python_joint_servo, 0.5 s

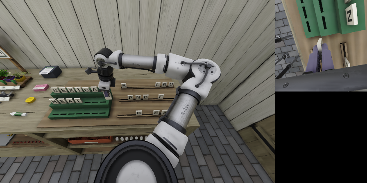R joints 46 106 -80 122 -68 79 -13, 614 162 182, -1 19 -98, 100 1 -1, 6. Torso joints 626. Base. Camera 249 -3 597, 67 -2 -74, -3 -100 0
arm.servo_j([0.806, 1.845, -1.393, 2.132, -1.195, 1.383, -0.232])
arm.gripper.move(0.006)
torso.move(0.626)
base.move(0.000, 0.000, 0.000)

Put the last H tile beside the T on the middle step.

arm.servo_j([0.434, 1.873, -1.507, 1.920, -1.241, 1.333, -0.092])
arm.gripper.move(0.000)
